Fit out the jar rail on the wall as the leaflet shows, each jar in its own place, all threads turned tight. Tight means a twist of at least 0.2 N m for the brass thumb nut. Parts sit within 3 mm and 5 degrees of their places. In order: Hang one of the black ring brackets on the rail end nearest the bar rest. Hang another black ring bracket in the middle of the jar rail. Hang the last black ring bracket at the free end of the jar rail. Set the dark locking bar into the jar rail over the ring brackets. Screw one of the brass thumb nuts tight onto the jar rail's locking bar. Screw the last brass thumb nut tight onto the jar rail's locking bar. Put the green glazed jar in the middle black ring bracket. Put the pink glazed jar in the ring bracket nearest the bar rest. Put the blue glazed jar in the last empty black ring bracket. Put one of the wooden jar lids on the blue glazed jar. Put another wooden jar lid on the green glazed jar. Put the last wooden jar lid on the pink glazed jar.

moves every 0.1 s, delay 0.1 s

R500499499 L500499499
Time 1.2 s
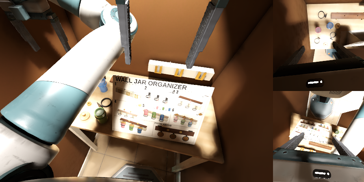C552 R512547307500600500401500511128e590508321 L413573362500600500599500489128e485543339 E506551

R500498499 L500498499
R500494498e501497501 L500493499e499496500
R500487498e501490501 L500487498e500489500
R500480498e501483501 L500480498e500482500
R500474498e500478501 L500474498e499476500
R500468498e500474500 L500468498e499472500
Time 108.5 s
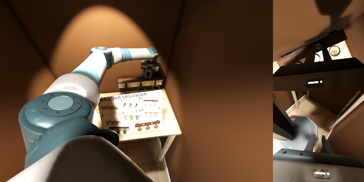C546 R553741221476581554585490552030e563634119 L524665447498596527596510472026e456580383 E548546

L500498499499568521500
L501498498499568520500
L501498498499568520500
L501498498498568519500
L501498498498568519500e505494502
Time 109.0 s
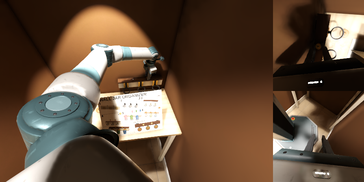C546 R552741221476581554585490552030e563634119 L523665447497596527529527408027e457577383 E548546

L501498498498568519500
L501498497498565518500
L501498497499547513500
L501499497499527508510
L501499497500512503508
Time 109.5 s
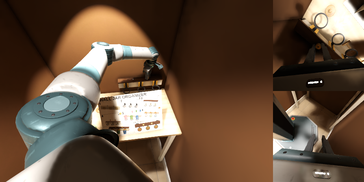C546 R552742221476581554585490552030e563634119 L523665447497596528442521421026e458575384 E548546

L500499497500504501500
hold
L499498500500496499500
L499498500501479494500e503498501
L500499499501459488500
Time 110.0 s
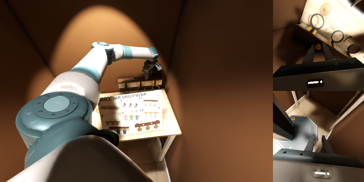C546 R552742221476581554585490552030e562634119 L524665447497596528434519427034e458575384 E548546

L500499499502444484500
L500499498502436482500
L500499499502433481500
L499499499503433481500
L499499499503432481500e500506498
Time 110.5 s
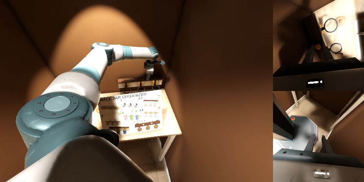C546 R552741221476581554585490552030e562634119 L524665447497596527501527404034e458576384 E548546

L500499499503432481500
L500499499502432480500
L500499498502432480500
L499499498502432480500e500506499
L499498499503433481500
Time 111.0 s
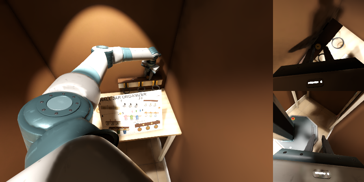C546 R552742221476581554585490552030e562634119 L524665447497596527584517448034e457579383 E548546

L500498499503433481500
L500498499503432481500
L500499499502432481500e502506498
L499499499502432480500
L499499499503432480500
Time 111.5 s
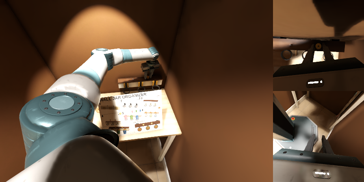C546 R552742221476581554585490552030e562634119 L524665447496596527592492539034e457582382 E548546

L499499498503436481500
L500498499502453487500
hold
L500498499
hold
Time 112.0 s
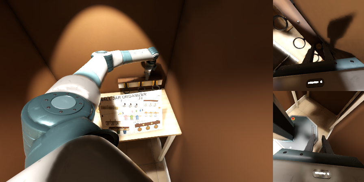C546 R552742221476581554585490552030e563634119 L524665447497596527537476590034e457585381 E548546

hold
hold
L499499499500500499488
hold
L499499498500500500500
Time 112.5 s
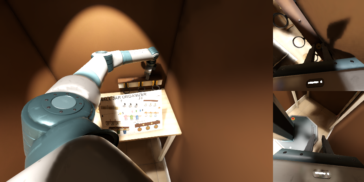C546 R552742221476581554585490552030e562634119 L524665447497596527534475591026e457585381 E548546

hold
L499499498500503501495
L499499498499521506500
L499499498499541512500e502494502
L499499498498557517500
L500499498498564519500
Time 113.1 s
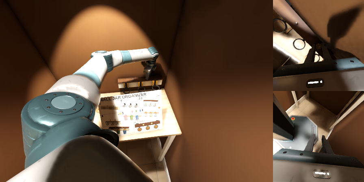C546 R552742221476581554585490552030e562634119 L524665447497596528551478583026e456584381 E548546

L500499498497566519500
L500499498497567519500e503492502
L499499498498567519500
L500499499498568519500
L500498499498568520500e504491502
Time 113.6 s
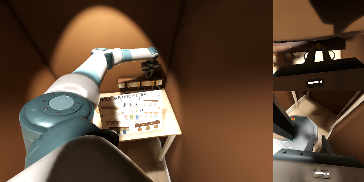C546 R552742221476581554585490552030e562634119 L524665447497596527600500510025e457581382 E548546

L500498499498568520500
L500498499498568520500
L500498499498568520500
L500498499499568520500
L501498498499568520500e505493502
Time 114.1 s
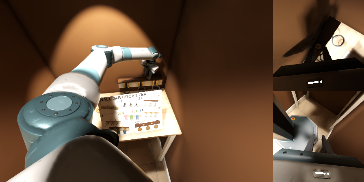C546 R553742221476581554585490552030e563634119 L524665447497596526563522426026e457578383 E548546

L501498498499568520500
L501498498498568519500
L501499498498568519500
L501499498498565518500e504493502
L501499497499547513500
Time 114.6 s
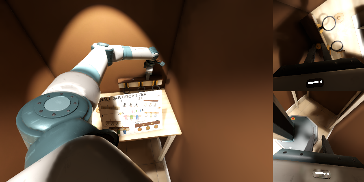C546 R553742221476581554585490552030e563634119 L524665447497596527471525408026e458576384 E548546

L501499497499527508510
L500498497499511503509
L500499497
L499499499500501500500
L499499499500497499500
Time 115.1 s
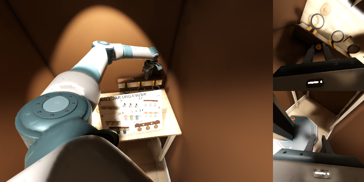C546 R552742221476581554585490552030e562634119 L524665447497596527434518427035e458574384 E548546

L499499499501479494500
L499499499502459488500
L500499499502443484500
L500499499503436482500
L500499499503434481500e500505499
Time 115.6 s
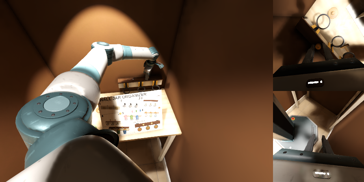C546 R552742222476581554585490552030e563634119 L524665447497596527464524410035e458575384 E548546

L500499499503433481500
L500499499502432481500
L499499499502432480500
L500499499502432480500
L499499499503432481500e500507498
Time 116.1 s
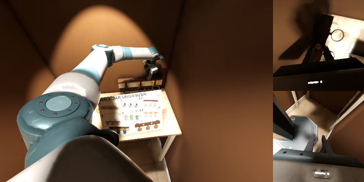C546 R552742221476581554585490552030e562634119 L524665447497596527557524421035e457578383 E548546

L499499499503432481500
L500498499503432481500
L500498499503433480500e500505499
L500499498502433480500
L499499499502432480500
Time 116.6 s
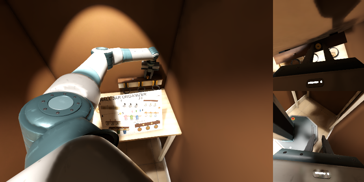C546 R552742221476581554585490552030e562634119 L524665447497596528600503502035e457581382 E548546

L499499499502432481500
L500498499502432481500
L500499499503436482500e501507498
L500499499502453487500
hold
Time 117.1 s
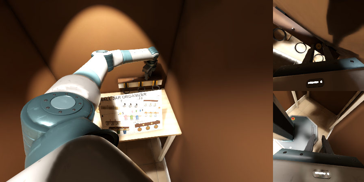C546 R552742221476581554585490552030e563634119 L524665447497596527556479581035e457584382 E548546

L500499499501489496500
hold
hold
hold
L500499499500500500487
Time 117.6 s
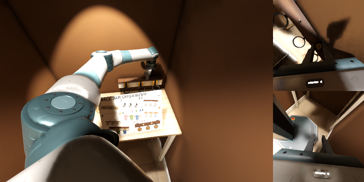C546 R552741222476581554585490552030e563634119 L524665447497596528534475591035e457584382 E548546

hold
L499499498
hold
L499499498500503501494
L499499498499521506500
L499499498498541512500
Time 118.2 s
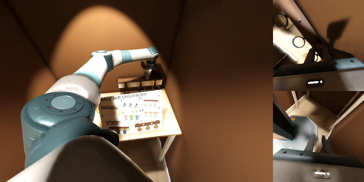C546 R552741221476581554585490552030e562634119 L524665447497596528534475591026e457584381 E548546

L499499498498557517500
L499499498498564519500e504491503
L500499498498566519500
L500499498497567519500
L500499498497567519500
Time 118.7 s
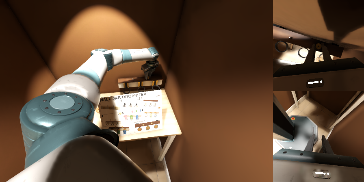C546 R552742221476581554585490552030e562634119 L524665447497596528589490545025e456582382 E548546

L500499499498568520500
L500499499498568520500e504492502
L500498499498568520500
L500498499498568520500
L500498499499568520500
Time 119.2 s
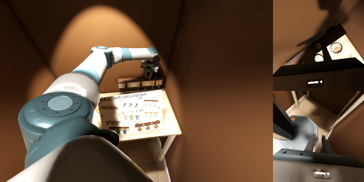C546 R553742221476581554585490552030e563634119 L524665447497596527588515455026e457579383 E548546

L500498499499568520500e504492502
L500498498499568520500
L500499498499568520500
L501499498498568520500
L501499498498568519500
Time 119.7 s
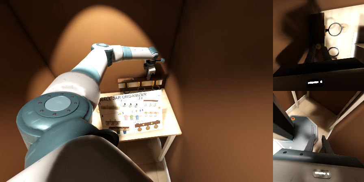C546 R552742221476581554585490552030e563634119 L523665447497596527510527404026e458576383 E548546

L501499498498565518500e502493501
L500499498499548514500
L500499498499527508510
L500499498499511503509
hold
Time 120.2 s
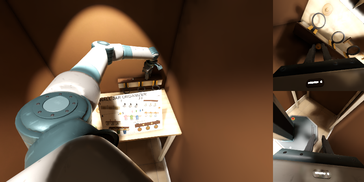C546 R552742221476581554585490552030e563634119 L524665448497596528436520426036e458574384 E548546

L499499498500501500500
L499499499500497499500
L499499499501479494500
L499499499502459488500
L500499499502443484500
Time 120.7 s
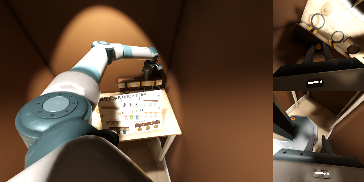C546 R552742221476581554585490552030e563634119 L524665447497596527438520424035e458574384 E548546

L500499499502436482500
L500499499502434481500e501505499
L500499499503433481500
L500499499503432481500
L500499499503432481500
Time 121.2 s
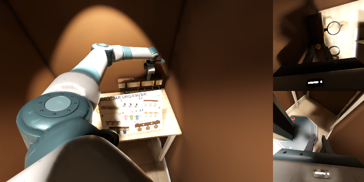C546 R552742221476581554585490552030e563634119 L524665447497596527521527406035e458576384 E548546

L500499499503432480500e500506499
L500499499503432480500
L499499499502432480500
L499499499502432481500
L499498499502432481500
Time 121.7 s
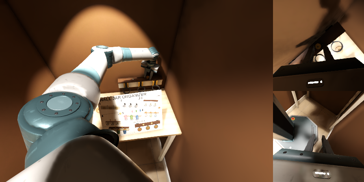C546 R552741222476581554585490552030e562634119 L524665447497596528593513465035e457579383 E548546

L500498499503433481500e501506498
L500499498503433481500
L500498499503433480500
L500499498503432480500
L499499499502435481500e501507498
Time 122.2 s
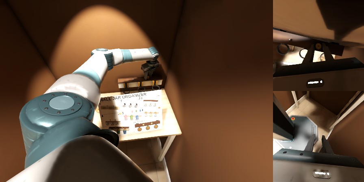C546 R552742221476581554585490552030e562634119 L524665447496596528583487555035e457582382 E548546

L499499499502453486500
L499499499501473492500
hold
hold
hold
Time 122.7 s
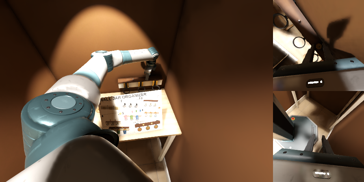C546 R552742221476581554585490552030e563634119 L524665447497596527534475591035e457584382 E548546

hold
L500499499500500500487
hold
hold
hold
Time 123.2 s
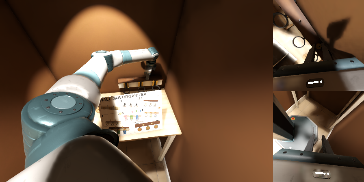C546 R552742221476581554585490552030e563634119 L524665447497596527533475591027e457584381 E548546

L500499498500504501494
L500499498499521506500
L500499498499541512500
L500499498498557516500
L500499498498564519500e503491503
L500499498497566519500
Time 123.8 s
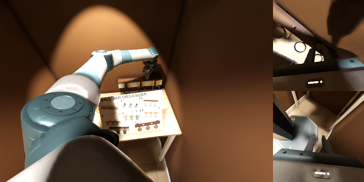C546 R552742221476581554585490552030e563634119 L524665447497596528565481573026e457583382 E548546

L499499498497567520500
L500498498497567519500
L500499499498568519500
L500499499498568519500e503492502
L500498499498568520500
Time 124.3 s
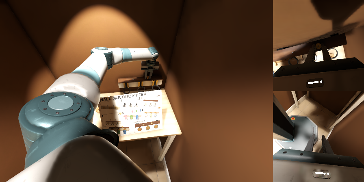C546 R552741221476581554585490552030e563634119 L524665447497596527599505491025e457580383 E548546

L500498499499568521500
L500498499499568520500
L500498498499568520500
L500499498499569520500e503492502
L500499498499569520500
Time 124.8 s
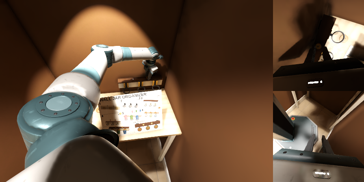C546 R552742221476581554585490552030e563634119 L524665447497596527547525416026e457578383 E548546

L500499498498568520500
L500499498498568520500
L500499498498564519500
L500499498498547513500
L500499498499527507510
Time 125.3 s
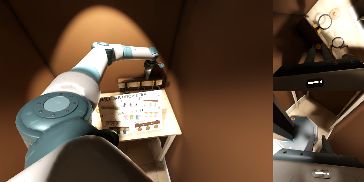C546 R552742221476581554585490552030e562634119 L524665447496596528454523414026e458575384 E548546

L500499498499512503509
hold
hold
L499499499500496499500
L499499499501479494500e501499500
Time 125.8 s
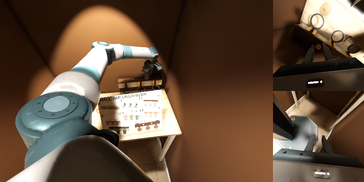C546 R552742222476581554585490552030e562634119 L524665447497596527433518428035e458575384 E548546

L499499499502459488500
L500499499503443484500
L500499499503436482500
L500499499502433481500
L500499499502433481500e502506499
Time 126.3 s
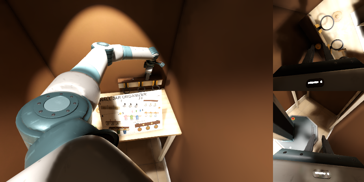C546 R552742221476581554585490552030e563634119 L524665447497596528482527405035e458576384 E548546

L500499499502432480500
L500499499503432481500
L499499499503432481500
L500499499503432481500e502505499
L500499499503432480500
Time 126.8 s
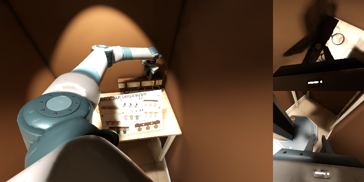C546 R552741222476581554585490552030e563634119 L524665447497596527571522433035e457578383 E548546

L500499499503432480500
L499499499502432480500
L499498499502433480500
L499498499502433481500e501507498
L500498499502432481500
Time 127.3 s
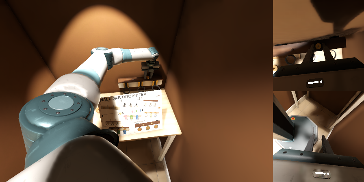C546 R552742221476581554585490552030e562634119 L524665447497596527598497521035e457581382 E548546

L500499499503432481500
L500499498503436482500
L499499499502453487500e502504499
L499499499501473492500
hold
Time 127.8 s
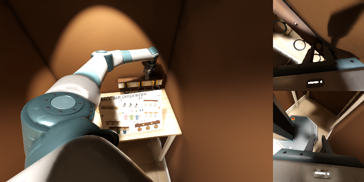C546 R552741221476581554585490552030e562634119 L524665447496596527543477587035e457584382 E548546

hold
hold
hold
L500499499500500500487
hold
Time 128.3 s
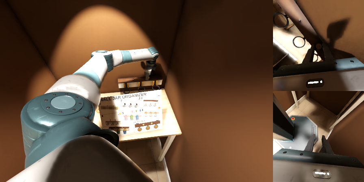C546 R552742221476581554585490552030e563634119 L524665447497596527534475591035e457584382 E548546

hold
hold
L500499498500504501494
L500499498500520506500
L500499498499538511500
L500499498498552515500
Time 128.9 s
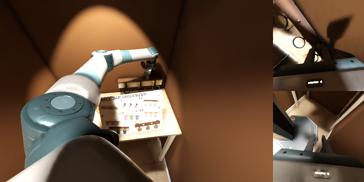C546 R552742221476581554585490552030e563634119 L524665447497596527539476589026e457584382 E548546

L500499498498559517500
L500499498498561517500e501492502
L499498498498559517500
L499498498498543512500
L500498499499524507510
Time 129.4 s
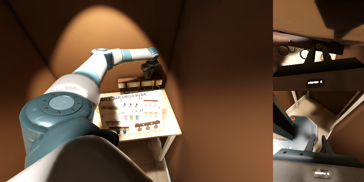C546 R552742221476581554585490552030e562634119 L524665447497596528593493535025e457581382 E548546

L500499499
hold
hold
L499498499500498500500
L499498499501486496500
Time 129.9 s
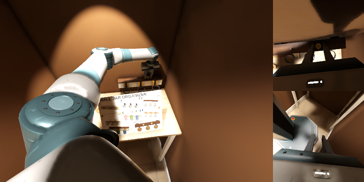C546 R552742221476581554585490552030e562634119 L524665447497596527599499515035e457581382 E548546

L500498499501473492500
L500499498502462489500
L500499499502459489500
L500500498501469496500e514502500
L500500498500481504500
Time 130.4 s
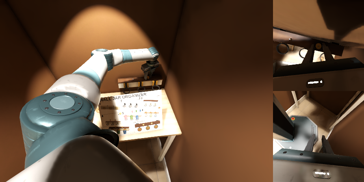C546 R552742221476581554585490552030e563634119 L524665447496596528584488552035e457582382 E548546

L501500498500491511500
L501500498500496514500
L500499498500498511500
hold
hold
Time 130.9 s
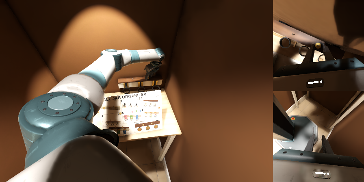C546 R552742221476581554585490552030e562634119 L524666447481595526578499562035e468583382 E548546

hold
hold
L500499499500500500465
L501499499
hold
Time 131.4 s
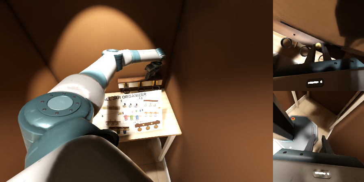C546 R552742221476581554585490552030e562634119 L524666447479594526578500563025e469583382 E548546

hold
L500499499500502500500
L500499498500508500500
L500499498500515500500
L500499498500520500500
L499499498500523500500
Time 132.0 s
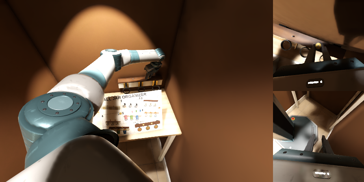C546 R552742221476581554585490552030e562634119 L524666447482594528584500555024e468583382 E548546

L499499498500524500500
L499499498500524500500
L500499498500524500500
L500499498500524500500
L500499498500524500500
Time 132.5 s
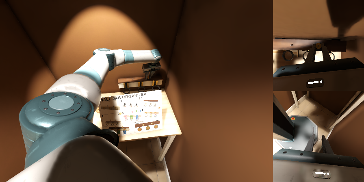C546 R552742221476581554585490552030e563634119 L524666447492594532597500524024e459582382 E548546

L499499499500525500500e484494501
L499499499500525500500
L499499499500525500500
L499498499500524500500
L499498499500525500500
